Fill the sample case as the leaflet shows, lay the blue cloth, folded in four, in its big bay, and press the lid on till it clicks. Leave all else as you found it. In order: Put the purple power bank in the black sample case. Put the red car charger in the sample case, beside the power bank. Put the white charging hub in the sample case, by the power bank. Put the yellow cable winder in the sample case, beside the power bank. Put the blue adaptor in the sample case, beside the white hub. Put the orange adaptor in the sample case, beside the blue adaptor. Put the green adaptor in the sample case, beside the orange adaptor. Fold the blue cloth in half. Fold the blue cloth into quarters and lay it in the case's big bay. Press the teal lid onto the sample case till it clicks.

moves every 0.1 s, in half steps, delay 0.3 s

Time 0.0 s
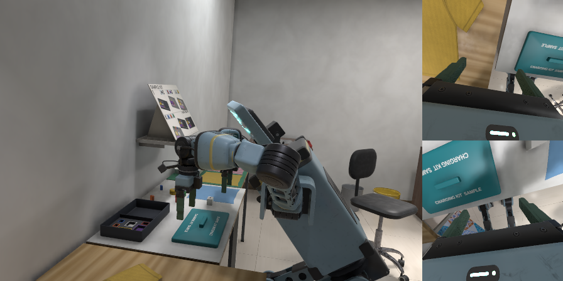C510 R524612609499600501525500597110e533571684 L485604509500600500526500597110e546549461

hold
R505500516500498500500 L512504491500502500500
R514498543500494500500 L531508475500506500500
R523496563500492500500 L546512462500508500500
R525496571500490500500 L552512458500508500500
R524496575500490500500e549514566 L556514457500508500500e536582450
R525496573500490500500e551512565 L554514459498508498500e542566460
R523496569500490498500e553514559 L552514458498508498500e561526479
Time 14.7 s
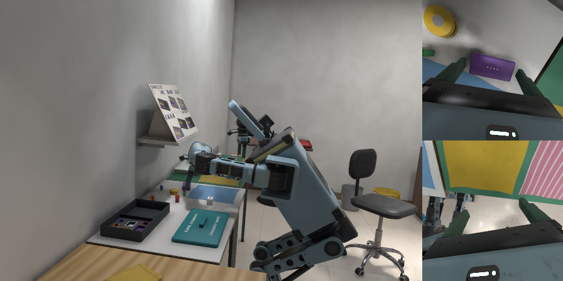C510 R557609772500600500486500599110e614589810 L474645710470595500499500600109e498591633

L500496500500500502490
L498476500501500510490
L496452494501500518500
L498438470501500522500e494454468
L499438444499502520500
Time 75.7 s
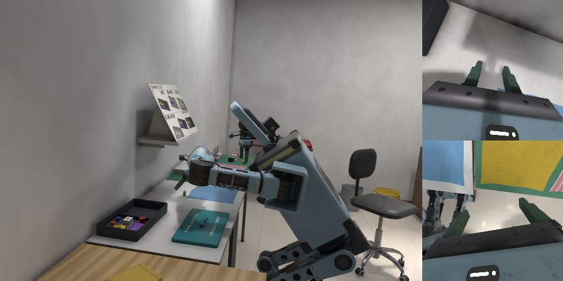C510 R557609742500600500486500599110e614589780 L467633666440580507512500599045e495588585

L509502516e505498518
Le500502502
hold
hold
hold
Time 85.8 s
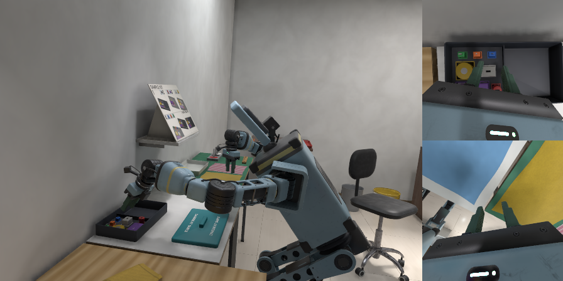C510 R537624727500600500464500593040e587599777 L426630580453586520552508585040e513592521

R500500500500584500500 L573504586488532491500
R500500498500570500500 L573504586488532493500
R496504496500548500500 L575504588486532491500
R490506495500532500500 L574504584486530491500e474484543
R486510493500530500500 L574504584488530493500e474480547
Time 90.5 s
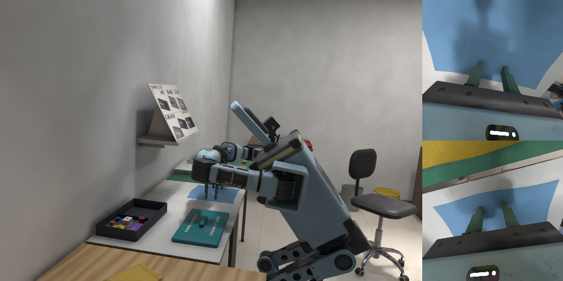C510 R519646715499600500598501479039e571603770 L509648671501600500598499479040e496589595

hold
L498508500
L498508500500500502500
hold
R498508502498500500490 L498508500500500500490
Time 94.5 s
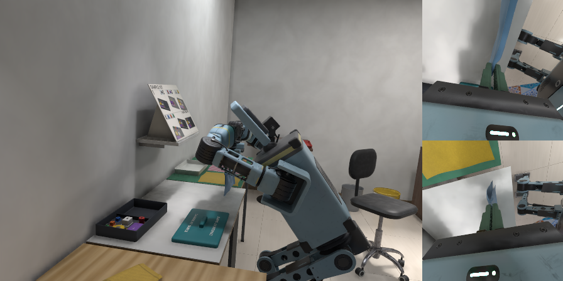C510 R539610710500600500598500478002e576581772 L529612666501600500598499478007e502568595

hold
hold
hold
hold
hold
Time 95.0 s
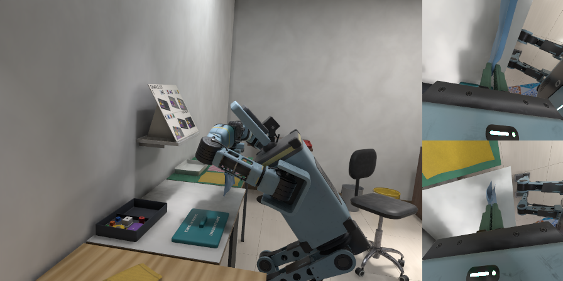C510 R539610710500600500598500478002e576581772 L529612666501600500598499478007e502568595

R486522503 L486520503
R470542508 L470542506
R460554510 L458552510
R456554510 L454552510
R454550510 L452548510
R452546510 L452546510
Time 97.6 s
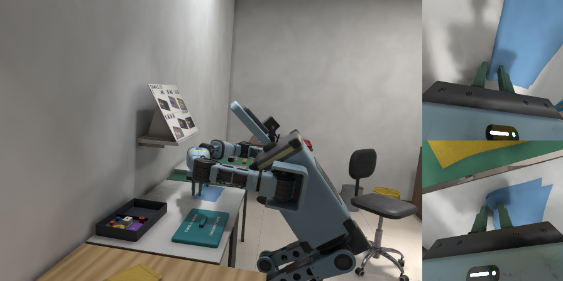C510 R500645719500600499598500478024e561598765 L490647675500600500598500478024e497590599

R534442508500498502500e525470517 L514456493500486500500e502470494
R557440519500496500526 L512474491500474500526e500482492
R571444526500496500500 L510486493500468500500e500490494
R580454532500496498500 L508492494500464500500e500492494
R584456536500494500500 L508492494500462500500
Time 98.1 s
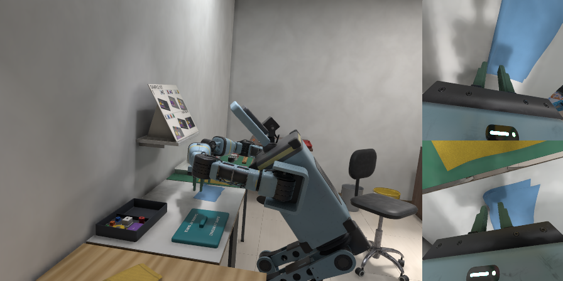C510 R505635720499600500598501479024e566593768 L492639674500600500599500485024e498585597

R584460536500494500500 L508496494500464500500
R584462538500494498500 L508496494500464500500
R584464538500494498500 L508496494500464502500
R584464536500494498500 L508496494500464502500
R586462538500494498500 L508496492502464500500
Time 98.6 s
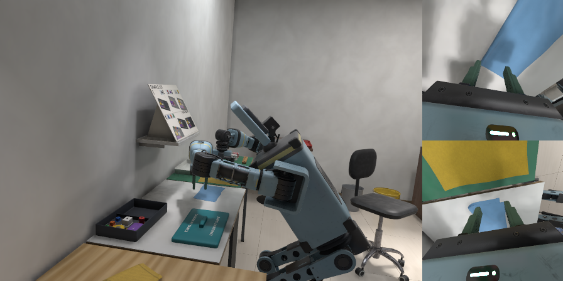C510 R527623729499600500599501484050e586590777 L494637672500600500598500519050e497583595

R582464538500496500500 L508496492502464500500e499488488
R580466534500496500500 L508498494500464500500
R566474529500496498500 L510498493500464500500
R547482522500496498500 L510498493500464500500
R523490511 L508498492500462500500
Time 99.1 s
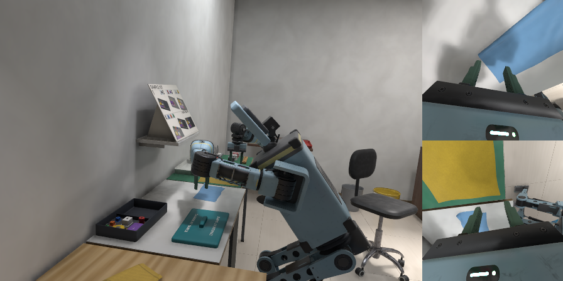C510 R550613739499600500599501489050e610590780 L496636670500600500586500551050e497581593

L508498494500464500500
R500500500 L508498494500464500500
R500500500 L508498494500464500500
L510500491500464500500e502486494
L510500491500464500500e502484494
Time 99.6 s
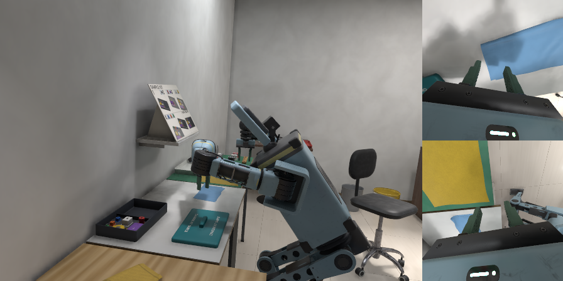C510 R558610743500600500600500491050e616590779 L498635669500600500564500577050e497580591

L508498494502464502500e500494494
L508500494500466500500e498496492
L506496494500470500500e500494494
L506498496500478500500
hold
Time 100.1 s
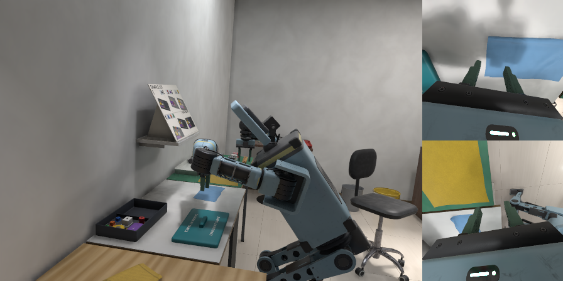C510 R558610743500600500600500491050e616591779 L501635667500600500534500594050e497578589

L500500500500498500500
L500500500
hold
L500504500500500500506
L498526500502500500500
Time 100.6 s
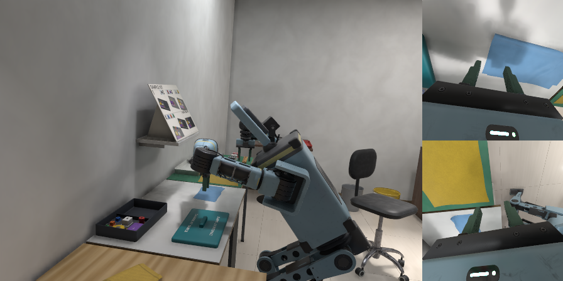C510 R558610743500600500600500491050e615591780 L501634666500600500522500598050e497577589

L496550500
L496556498502500500500
L496546500504500500500
L498536500
L500528500500500500500e498510498
Re502498500 L500514500e500500502
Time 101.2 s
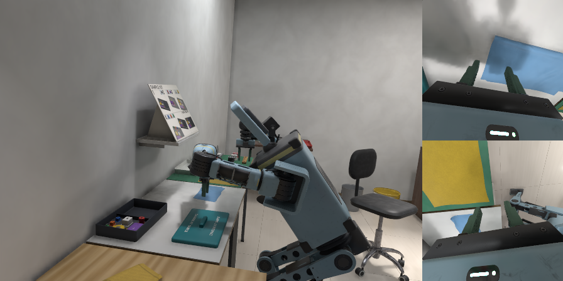C510 R558610743500600500600500491050e615591780 L501644666500600502521498598056e496584588

hold
hold
hold
L500508504
L503508510500500500489
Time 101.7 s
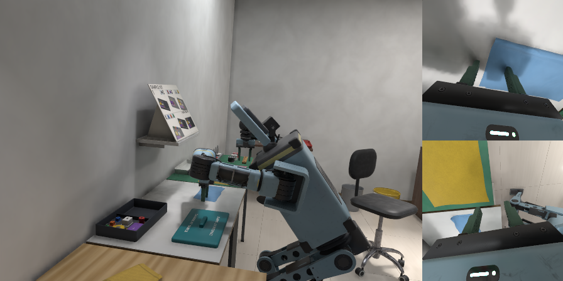C510 R558610743500600500600500491050e616590779 L501648666500600503521497598056e496585588

L503508514
L503508514500500500480
L503508512
L503508510500500500490
L505508512502500498490
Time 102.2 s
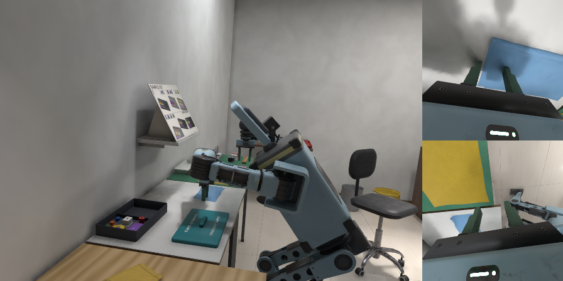C510 R558610743500600500600500491050e616590779 L501648668501600504521496598039e496585590

L503508512504500498490
L503508514506500500490
L503508512506500500493
L503508510504500498493
hold
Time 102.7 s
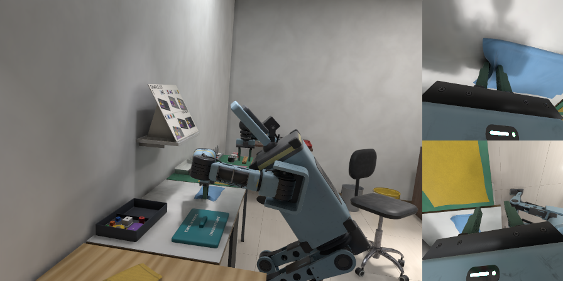C510 R558610742500600500600500491050e616590779 L502648671501600507521493597014e496586591

hold
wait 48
L502502504
L502478506496500502500
L502450506490500503495
L502436506488500503500e513456525
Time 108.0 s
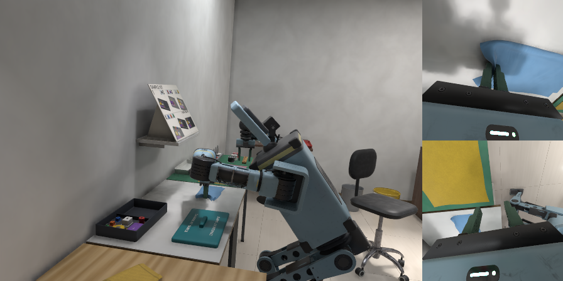C510 R558610742500600500600500491050e616590779 L502648672502600509521491597006e496587591

Re500500500 L502442506490500503500e515458525
L502464504
L500486500498500500500
hold
hold
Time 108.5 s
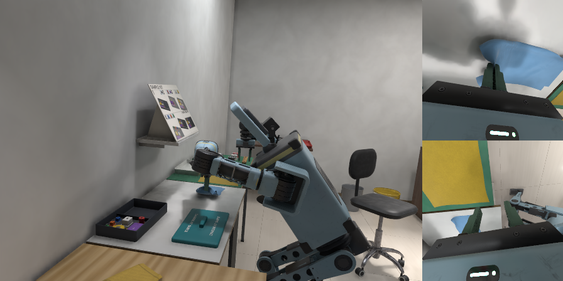C510 R558610743500600500600500491050e616590779 L503635674500600501521499598003e499578597

L500500502
hold
L500500500
hold
hold
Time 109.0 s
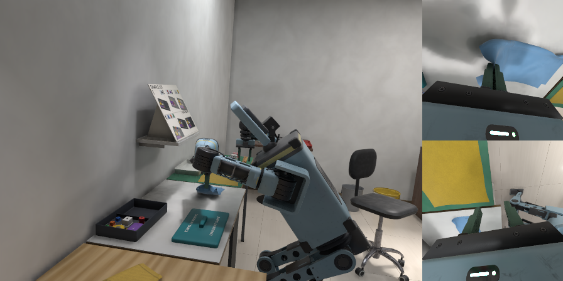C510 R558610743500600500600500491050e616590779 L503635674500600500521500598003e499578597

L500476498
L500448498
L500422496
L500408496
L500400496e518448503
L502398496e522444503
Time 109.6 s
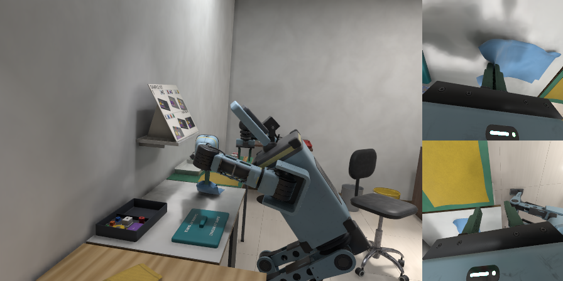C510 R558610743500600500600500491050e616590779 L502625673500600501521499598003e500574596

L502398494e522450505
L500398492e524452505
L497402484e524454499
L496410470
L491430442500502500500
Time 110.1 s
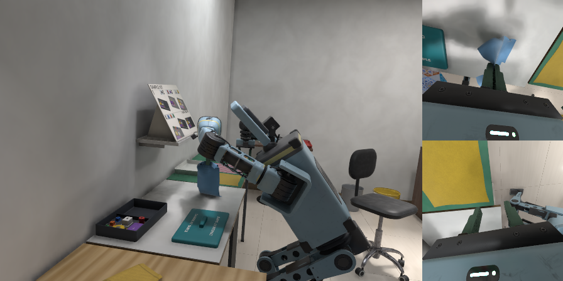C510 R558610743500600500600500491050e616590779 L502598672500600501522499598003e505560597

L486452419500504500500
L483470407498504500500
L485478407498504500500e492496418
L490488424498504500500e496498430
L493494444
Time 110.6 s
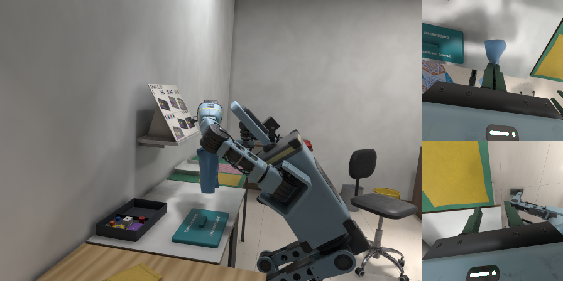C510 R558610742500600500600500491050e616591779 L499580655500600501524499597003e506554584

L494498470
hold
hold
hold
hold
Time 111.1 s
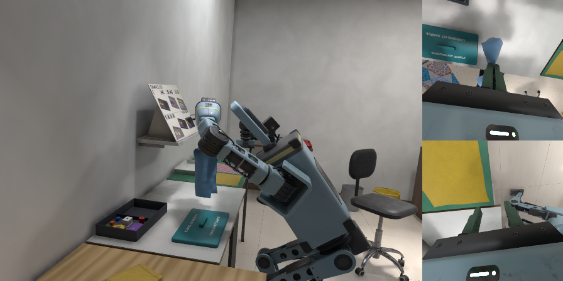C510 R558610743500600500600500491050e616590779 L497579643500600500525500597003e505554573

hold
hold
B501504500
B502509500
B504514500
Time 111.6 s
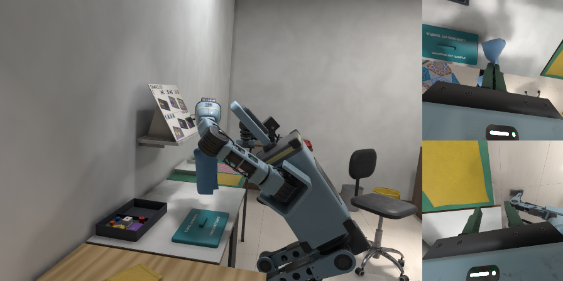C510 R558610743500600500600500491050e616590779 L497579643500600500525500597003e505554573

B505518500
B505523500
B506527500
B507530500
B508532500
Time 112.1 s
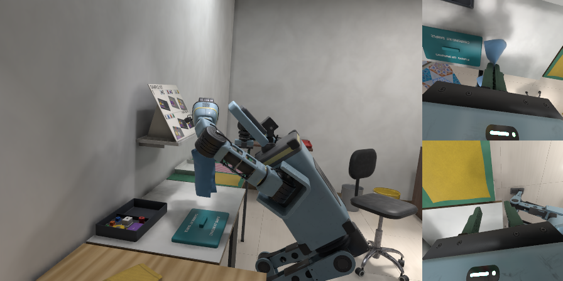C510 R554610736500600500600500491050e612590772 L493579636500600500525500597003e501554565

B509534500
B509536500
B509537500
B509537500
B509537500
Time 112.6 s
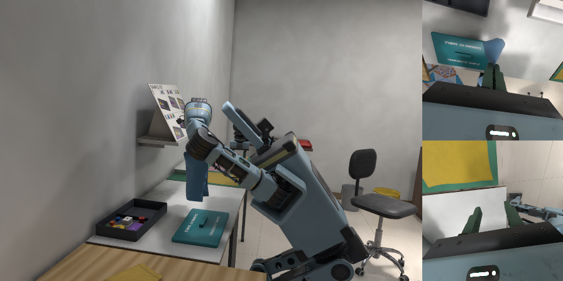C510 R546610719500600500600500491050e603590756 L485579619500600500525500597003e493554549

B508536500
B508534500
B508532500
B507529500
B506525500
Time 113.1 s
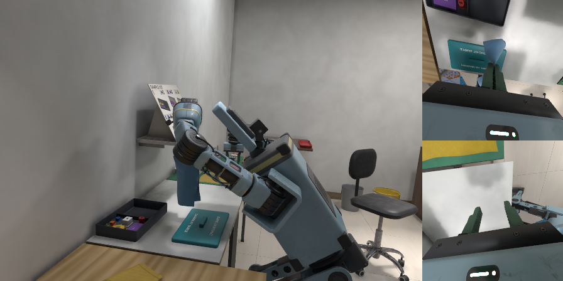C510 R536610701500600500600500491050e593590738 L475579601500600500525500597003e483554531

B505521500
B504517500
B503512500
B502507500
hold
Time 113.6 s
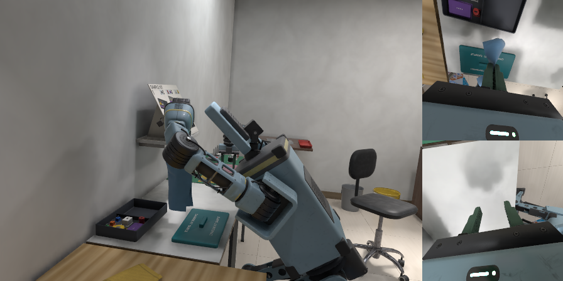C510 R530610689500600500600500491050e587590726 L469579589500600500525500597003e477554520

hold
hold
hold
hold
hold
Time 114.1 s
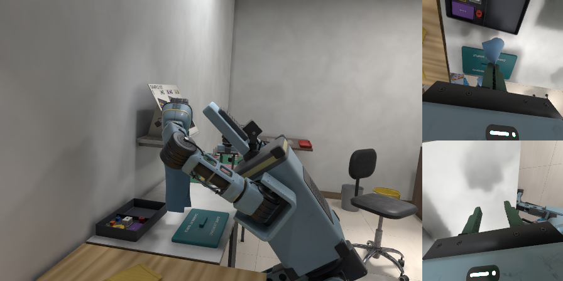C510 R529610688500600500600500491050e586590725 L468579588500600500525500597003e476554518

hold
hold
hold
hold
hold
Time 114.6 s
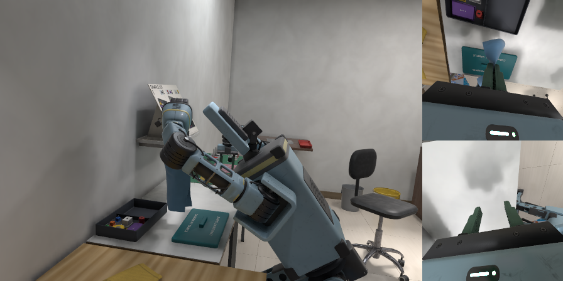C510 R529610688500600500600500491050e586590725 L468579588500600500525500597003e476554518

hold
hold
L474498491
L445496481500502500500
L420494470
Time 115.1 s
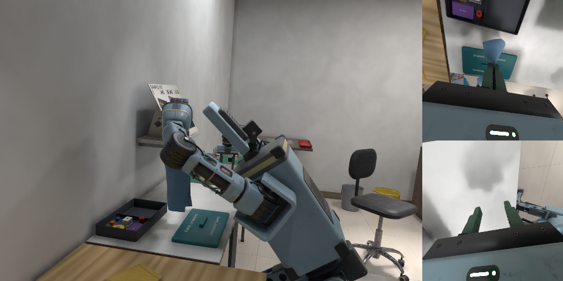C510 R529610688500600500600500491050e586590725 L468579588500600500525500597003e476554518

L408492461500504500500
L404490455500504500500
L403490451500504500500
L405496449500504500500
L409506453500504500500
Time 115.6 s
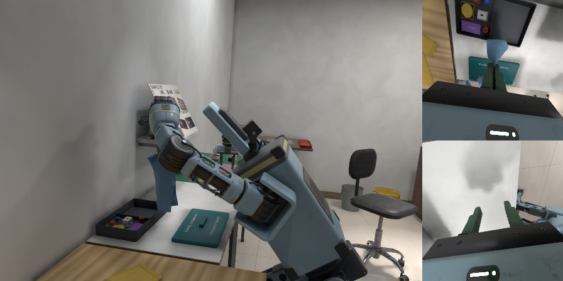C510 R529610688500600500600500491050e586590725 L447577580500600500528500596003e474557517

L424512460
L444512471500502502500
L471508485
L492502496
hold
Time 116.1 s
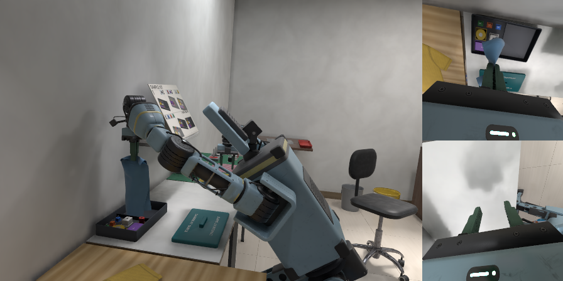C510 R529610688500600500600500491050e586590725 L425579568501600500530500595003e474557519

hold
L500500500
hold
hold
hold
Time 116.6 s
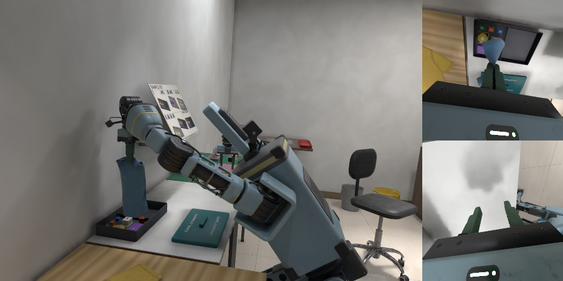C510 R529610688500600500600500491050e586590725 L424579567500600500530500595003e474558519

hold
hold
hold
hold
hold
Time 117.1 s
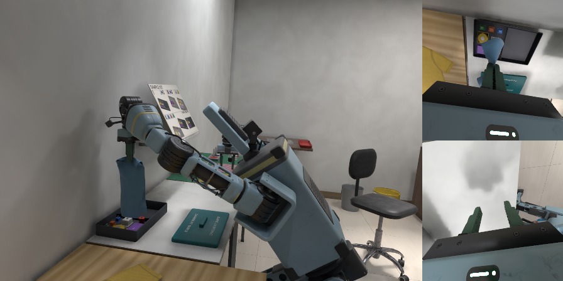C510 R529610688500600500600500491050e586590725 L424579567500600500530500595003e474558519

hold
hold
hold
hold
hold
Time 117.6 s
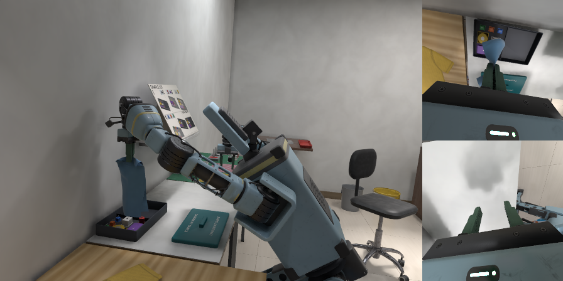C510 R529610688500600500600500491050e586590725 L424579567500600500530500595003e474558519

hold
hold
hold
hold
hold
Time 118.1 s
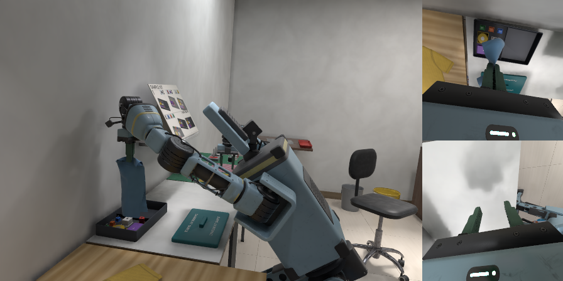C510 R529610688500600500600500491050e586590725 L424579567500600500530500595003e474558519

hold
L503520510
L505540524e494512494
L510548540
L515542551
L517538561
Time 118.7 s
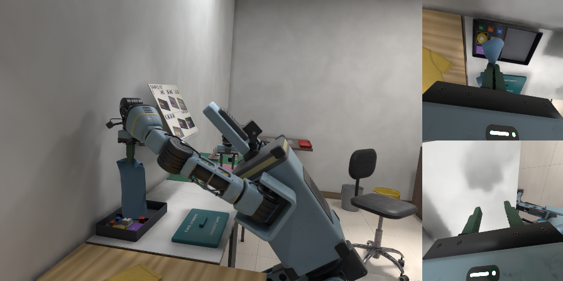C510 R529610688500600500600500491050e586590725 L425583570500600500531500595003e473559518

L519534567
L519536567
L519538565502502500500
L519542563504502500500e498514530
L519542563506500500500
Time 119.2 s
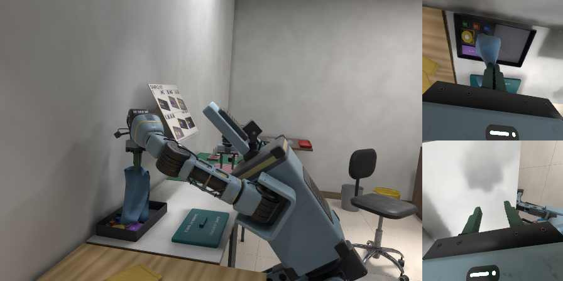C510 R529610688500600500600500491050e586590725 L430593586500600500530500595003e471563526

L519542563506500498500
L519544563506500498500
L519546561506498500500
L517548559506500500500
L517550559506500500500
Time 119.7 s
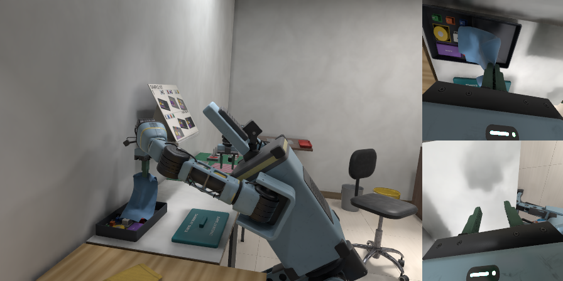C510 R529610688500600500600500491050e586590725 L435605603502600504531495595003e471569535

L517550555504498500500e504520532
L512552541502498500500
L505552522502498500500
L493546484500498500500
L483536451498496500500
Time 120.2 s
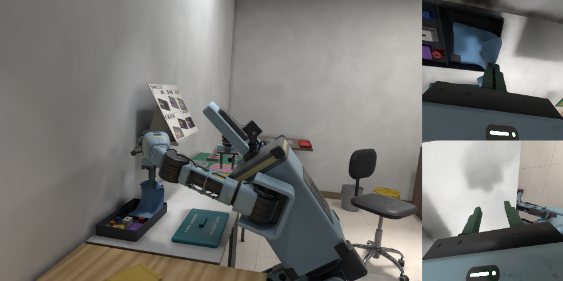C510 R529610688500600500600500491050e586590725 L440619618502600508529492595003e471575544

L479532439496496500500
L481534443494496500500e488512457
L483538447494496500500e490510460
L483538451496496500500e492510460
L486536457496498500500e492516468
